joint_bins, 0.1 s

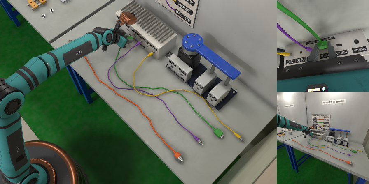R joints -17 17 96 -19 23 25, 926 229 59, 70 7 -71, -11 99 0, 29. Camera 430 -598 1261, 25 39 -89, 80 -59 -3

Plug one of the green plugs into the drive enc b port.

128 129 127 128 128 128 0
